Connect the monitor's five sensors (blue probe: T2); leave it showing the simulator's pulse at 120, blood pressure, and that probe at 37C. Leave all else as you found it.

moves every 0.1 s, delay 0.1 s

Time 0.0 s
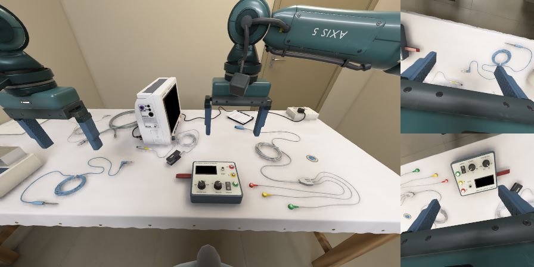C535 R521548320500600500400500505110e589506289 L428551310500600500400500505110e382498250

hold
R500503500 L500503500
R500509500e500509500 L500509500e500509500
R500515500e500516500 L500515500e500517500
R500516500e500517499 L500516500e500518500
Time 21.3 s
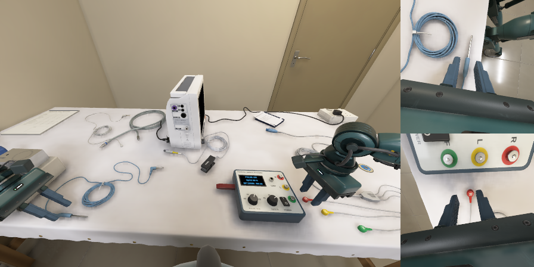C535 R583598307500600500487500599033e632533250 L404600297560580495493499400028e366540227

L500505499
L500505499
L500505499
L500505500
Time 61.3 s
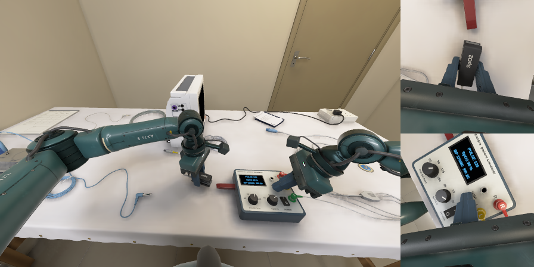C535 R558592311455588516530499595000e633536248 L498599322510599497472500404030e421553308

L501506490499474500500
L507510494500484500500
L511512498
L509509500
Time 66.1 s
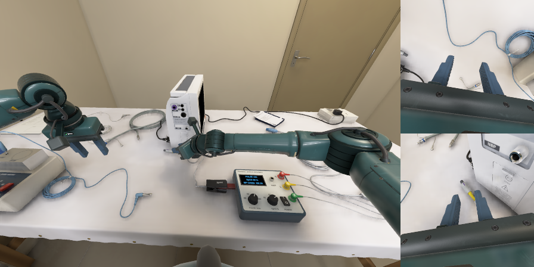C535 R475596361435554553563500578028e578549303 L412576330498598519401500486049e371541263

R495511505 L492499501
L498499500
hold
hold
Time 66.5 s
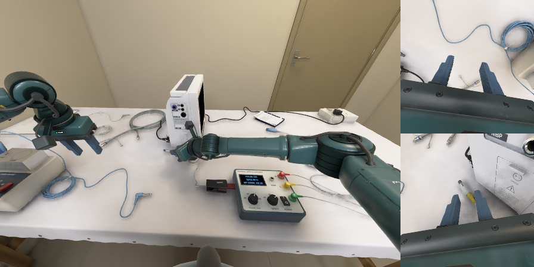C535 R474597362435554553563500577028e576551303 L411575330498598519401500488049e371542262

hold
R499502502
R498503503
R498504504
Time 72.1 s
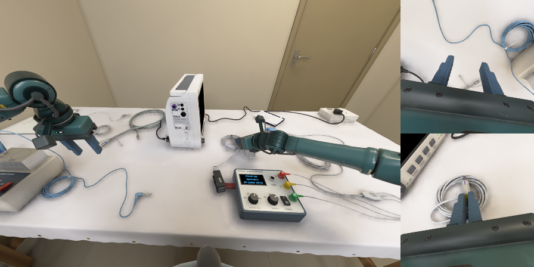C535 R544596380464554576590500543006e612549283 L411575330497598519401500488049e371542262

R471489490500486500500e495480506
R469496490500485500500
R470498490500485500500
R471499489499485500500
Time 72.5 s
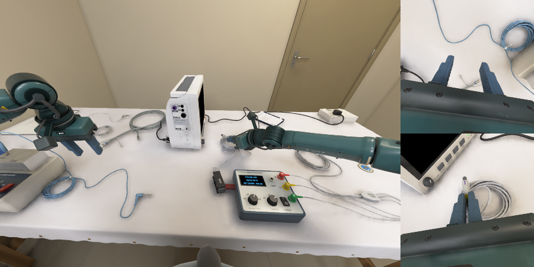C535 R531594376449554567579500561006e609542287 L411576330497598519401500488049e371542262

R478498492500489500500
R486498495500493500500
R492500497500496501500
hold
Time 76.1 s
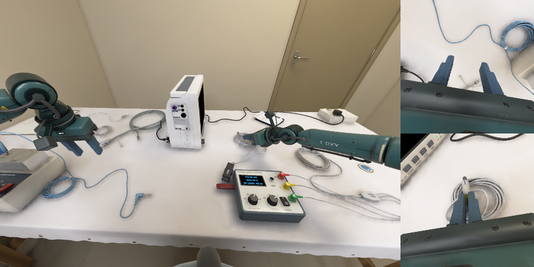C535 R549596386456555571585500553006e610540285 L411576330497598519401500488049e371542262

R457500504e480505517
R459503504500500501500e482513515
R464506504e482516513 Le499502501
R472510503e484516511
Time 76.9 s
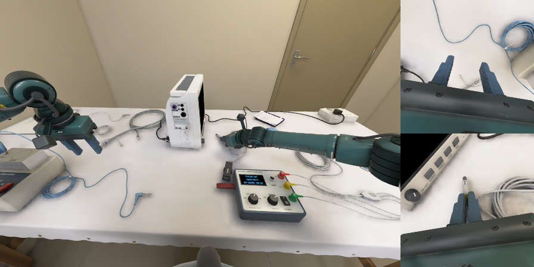C535 R529601388456554571585500553006e598548294 L411575330498598519401500488049e371541262

hold
hold
hold
R500501500500500500518
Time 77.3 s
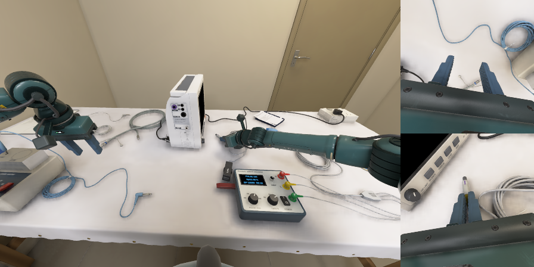C535 R529601388456554571585500553006e599548294 L411575330498598519401500488049e371541262

hold
hold
hold
R501497500 L503500500
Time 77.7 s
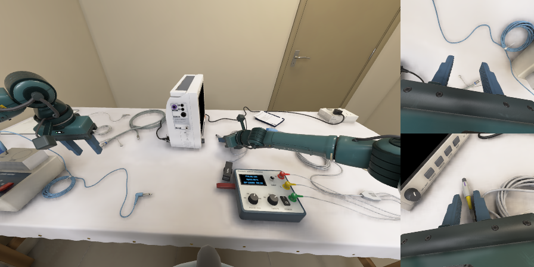C535 R529601388455554571585500553024e599548294 L411575330498598519401500488049e371541262

R501485500 L513501501499501500500
R503473495499499499476 L527502501498502500500
R510469479496494497500 L543503502496503499500
R519471462494490495500 L555504503495503499500
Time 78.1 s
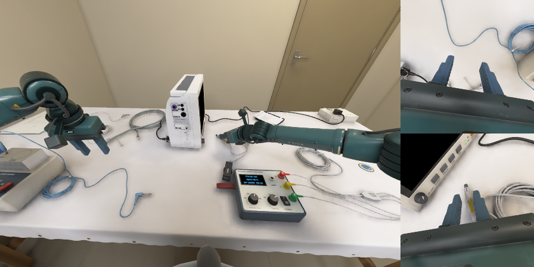C535 R531592384454557568583500556014e602539292 L422576331498599516400500491049e375542270

R525475450493487495500 L561505503495503500500
R526480445492485494500 L562505502495503500500
R527481443492484493500 L562505502495504499500
R527481443492484492500 L562504503495504499500e540498540
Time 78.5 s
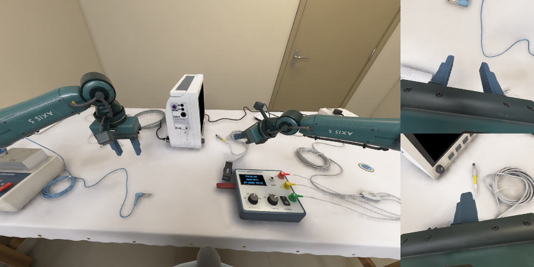C535 R542583362448568552570500571000e618531276 L448578332499600508400499496049e389543289

R528481443493485492500 L562504503494504499500e544497537
R528481444493485492500 L562504503495504499500e547496534
R529482444493485491500 L561506502495504500500
R529481443494484490500 L561505502495504500500
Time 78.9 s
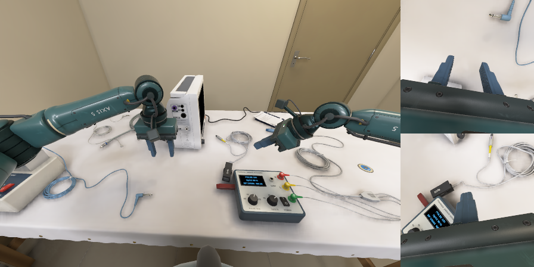C535 R555574334448579531551500586000e628531259 L478581334499600499400499502049e410542304

R529481444495484490500 L561504502495504500500
R528484447495486491500 L561504503495504500500
R524493456496488492500 L561505503495504500500
R518504467497491494500 L561505503495503500500e560491505
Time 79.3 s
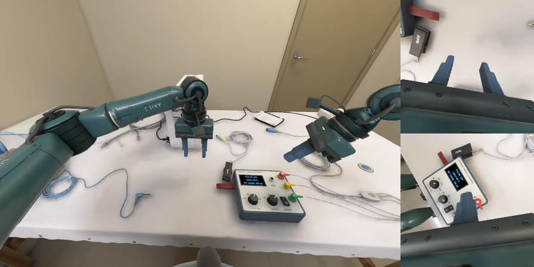C535 R565569315453586518535499594000e633534244 L501582335498600491400499507049e435542311

R510514483498495497500 L560504503496503500500
R504518494 L556506503496504500500
R501512499 L542514502497503500500
L526522502498502499500
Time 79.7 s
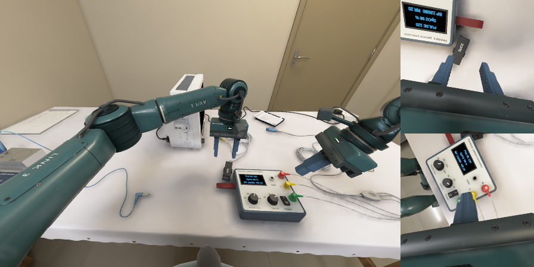C535 R567574310454588515530500595000e634536240 L524585336497599485401499512049e461539310

L511524502
L503521501
L500512500
hold
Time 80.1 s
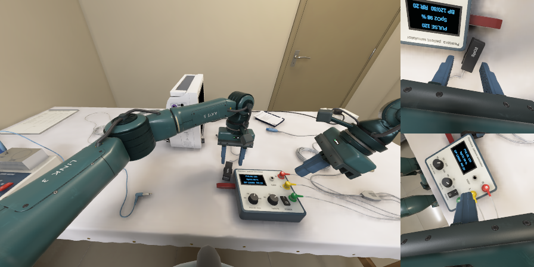C535 R568574310454588515531500595000e634536240 L527593337498599484401500513049e464544309

L500500501
hold
R500501500
L499501500
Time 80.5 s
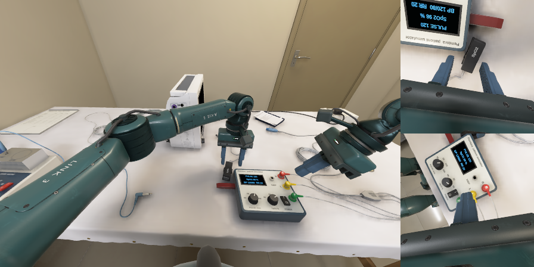C535 R568574310454588515531500595000e634536241 L527593337498599484401500513049e464544309

L497508500500501500500
L495516500500502500500
L495519500500502500500
L497518500500502500500
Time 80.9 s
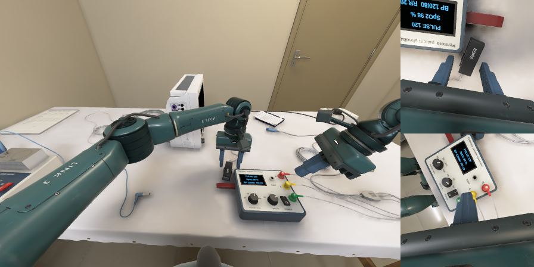C535 R568574310454588515531500595000e634536240 L525600337498599484401500515049e462546309

L499516499
L499513500
hold
L500502500
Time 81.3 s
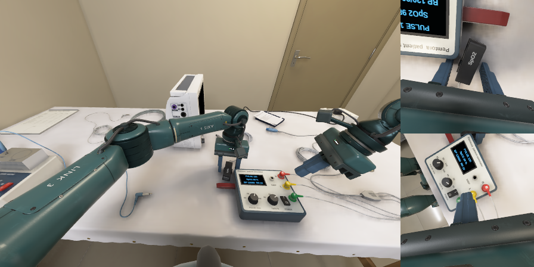C535 R568574310454588515531500595000e634536240 L525605337497599484401500516049e462549309

L500500500500500500470
hold
hold
hold
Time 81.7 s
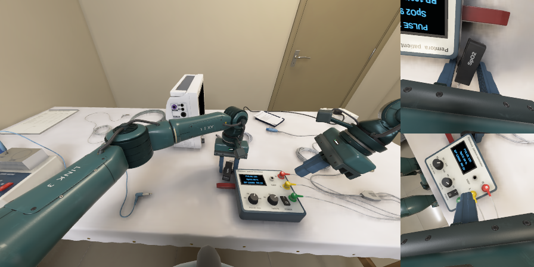C535 R568574310454588515531500595000e634536240 L525605337497599484401500516032e462549309

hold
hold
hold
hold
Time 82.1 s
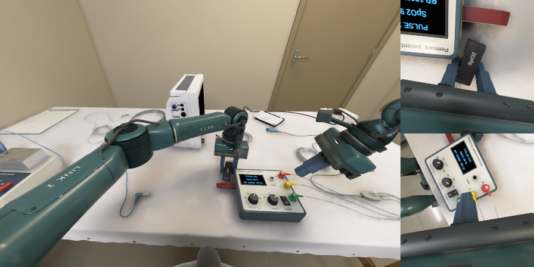C535 R568574310454588515531500595000e634536240 L525605337497599484401500516031e462549309

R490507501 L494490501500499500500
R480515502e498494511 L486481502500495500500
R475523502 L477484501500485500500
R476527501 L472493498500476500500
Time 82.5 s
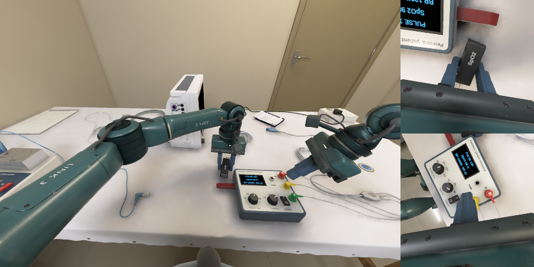C535 R559582311454588514530500595000e633535245 L518599337500599485400500500032e455547311

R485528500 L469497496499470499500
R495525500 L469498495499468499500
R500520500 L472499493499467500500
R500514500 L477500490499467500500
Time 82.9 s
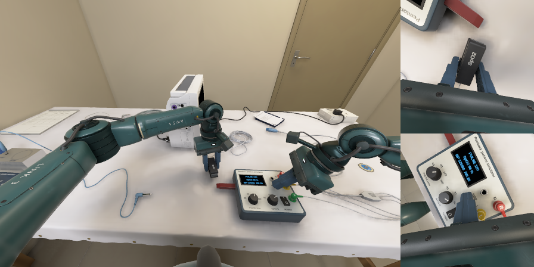C535 R557592311454588514531500595000e632536248 L505599334507599486411500455031e436549311

R500507500 L484500487500467500500
L488501486500467500500
L491502485499468499500
L492502484499468499500
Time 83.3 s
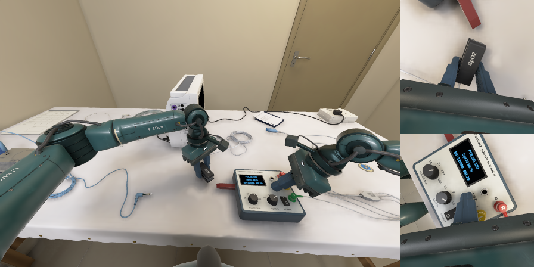C535 R557592312454588515531500595000e633537248 L501599329512599491438500422031e425550309

L492502484499467500500
L492502485499467500500
L493504486499470500500
L497505487499473500500
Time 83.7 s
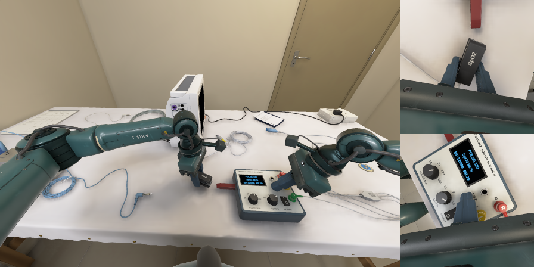C535 R557592312454588515531500595000e633537248 L497600322515599497480500402031e417551307

L505508492499483500500
L511510496500493500500
L509508499
hold
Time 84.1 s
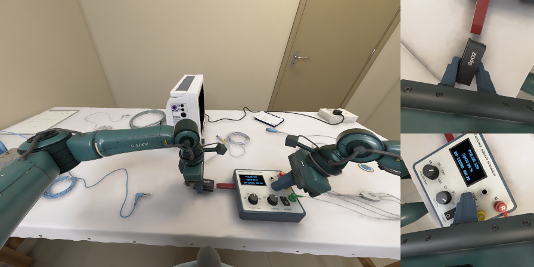C535 R557592312454588515531500595000e633537248 L500604319515599499496500400031e419553307

hold
hold
L502500500500495500500
L503500500500491500500
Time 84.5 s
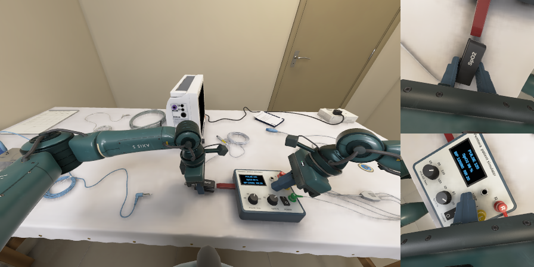C535 R557592312454588515531500595000e633537248 L500604319515599500499500400031e419553307

L504501500499490500500
L505501501499491499500
L508500501
L510500500
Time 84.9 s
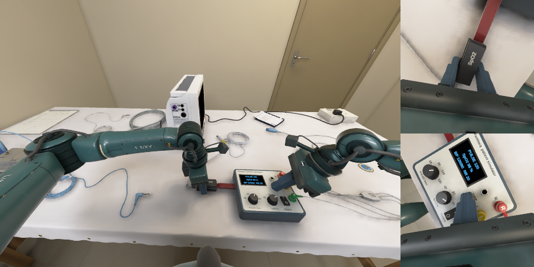C535 R557592312454588515531500595000e633537248 L503604319516599501511499401031e421554308

L511500500501500500500
L511500500
hold
L505499500
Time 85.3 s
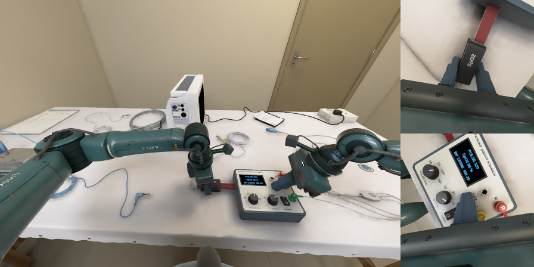C535 R557592311454588515531500595000e633537248 L506605319514599502511500401031e425554309

hold
hold
L509499500
L515499499
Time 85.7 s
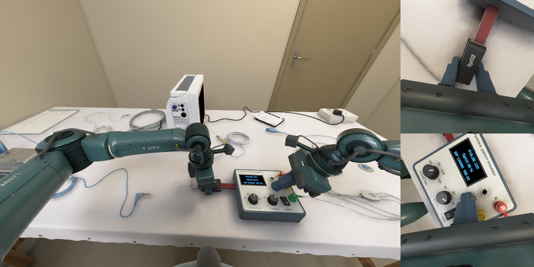C535 R557592311454588515531500595000e633537248 L507605319515599502511500401031e426554309

L516499499
L512500500
L508501500
hold
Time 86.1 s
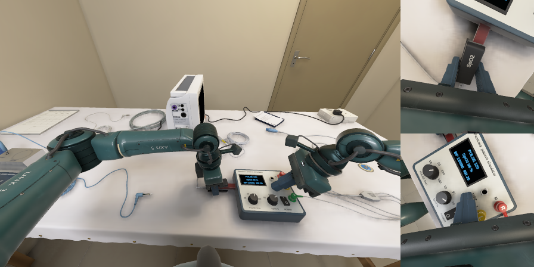C535 R557592312454588515531500595000e633537248 L512605319515599502511500401031e430554310

hold
hold
L501501500499500499519
hold
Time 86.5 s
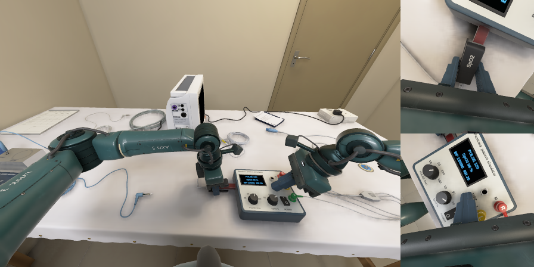C535 R557592312454588515531500595000e633537248 L512605319515599502511500401032e430554310

hold
L500500501500500500500
L500500501
hold
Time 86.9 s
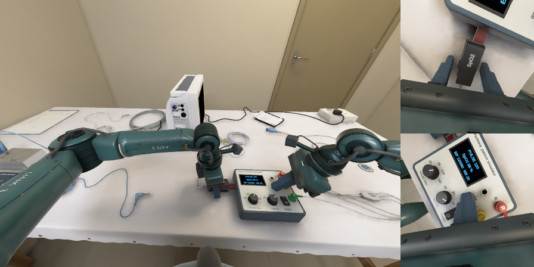C535 R557592312454588515531500595000e633537248 L512605319516599501511500401050e430554310

R500499500 L500494500
R501488500499501499500 L499481500
R505473499499506498530 L493470502500494501500
R511463496499516496500 L483465505500485502500
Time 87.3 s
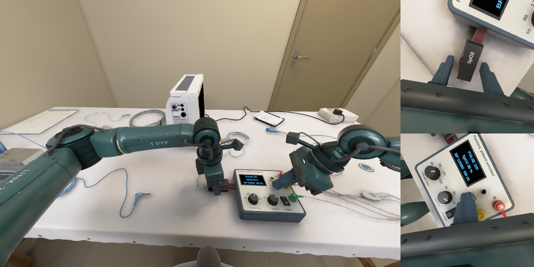C535 R558586311456588516534500594003e633535247 L511597319515599502514500401050e429550310

R517460494498524494500 L475469507499477503494
R520459493496529493500 L469478508498471503500
R521459492495530493500e500487493 L466485509498468503500
R522459491494531494500 L465487510498467503500
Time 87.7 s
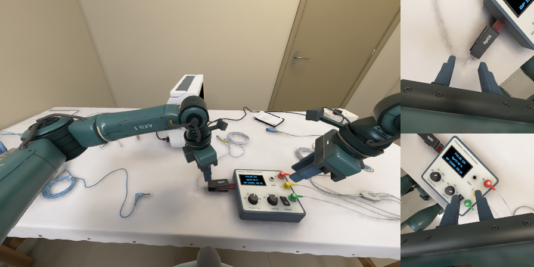C535 R566569308473593525568500573030e633532242 L498587322510599505552500414044e421544308

R522459490493531494500 L466486509497466503500
R522459490492531495500 L466486509497466503500
R520461491492529496500 L466486509497467502500
R517466491493526497500 L466486508497467502500e479488490
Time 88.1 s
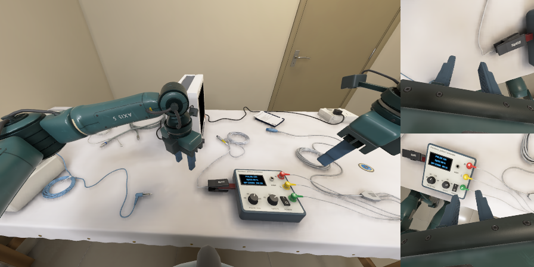C535 R575551303490597524593500536030e632525243 L484580326503600505587500450044e412541305

R513474493495520498500 L466486508496467502500
R509483495497513499500 L467486508496467501500
R505491497498507499500 L467488509497467500500
L467489509497467500500
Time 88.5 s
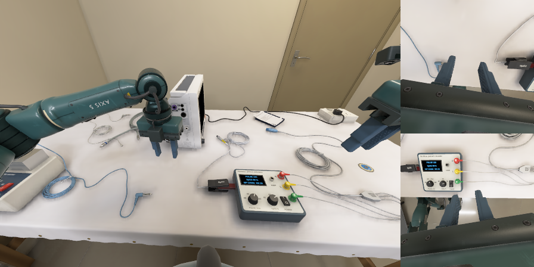C535 R579543301497598520599500515030e631522244 L467574330501600500600499504044e403537300

R500500501499501500500 L466491509498467500500e480487485
L467493510499467500500e480486484
R500500500 L467495511500467500500e482493485
L467497511500467500500
